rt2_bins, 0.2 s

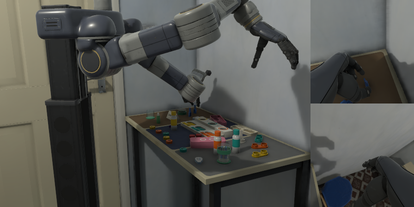R 586 -41 368, 5 7 -100, 95 -30 2, 96, tips 15 -12 123, 21 106 124, 4 106 125, -13 107 122, -28 104 102. L 315 722 58, 24 29 -93, 71 -70 -3, 19, tips 15 -22 124, 15 -68 126, 6 -43 74, -10 -40 66, -21 -39 60. Base. Camera 375 -1101 495, -15 96 -23, 99 15 -4

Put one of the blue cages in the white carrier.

0 128 128 128 128 128 128 0 128 128 128 128 128 128 128 128 128 128 128 128 128 128 128 128 128 125 128 128 128 220 128 126 128 128 131 128 128 128 128 128 128 128 128 128 128 128 128 128
